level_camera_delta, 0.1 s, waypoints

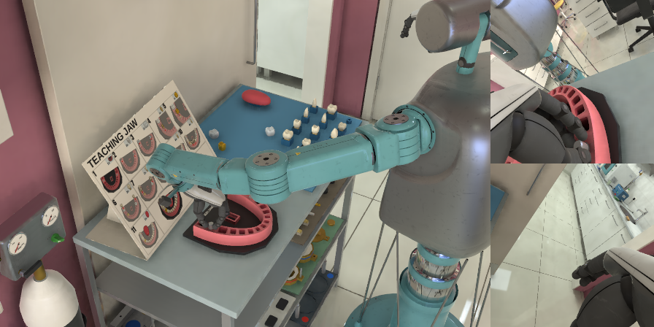R 546 861 1690, 0 100 0, -51 0 86, 96, tips 15 -12 123, 21 106 124, 4 106 125. L -79 1070 1089, 0 100 0, -100 0 -9, 9, tips 15 -34 124, 24 -56 124, 6 -58 125. Base. Camera 1133, 0 63 78, 100 -1 0

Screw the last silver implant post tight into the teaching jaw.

R500500500500500500500 L500500501500432500503t500500500i500498500m500498500 B500500500
